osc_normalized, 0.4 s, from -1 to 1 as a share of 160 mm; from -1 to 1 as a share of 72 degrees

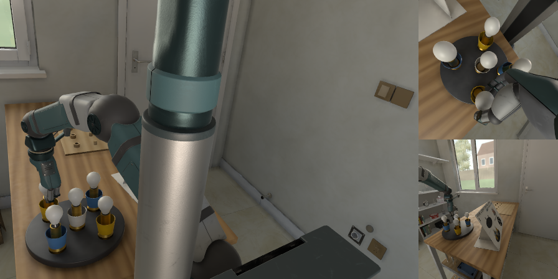R 675 180 158, 59 8 -80, -79 -11 -60, 52, tips 15 13 124, 22 80 125, 4 81 125. Base. Camera -235 280 796, 71 -55 -44, -55 -82 14

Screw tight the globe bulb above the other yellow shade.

[0.001, -0.003, -0.004, 0.000, 0.000, 0.000, 0.13, 0.000, 0.037, 0.000, 0.000, -0.034, 0.000, 0.000, -0.032, 0.000, 0.000, 0.000, 0.000]
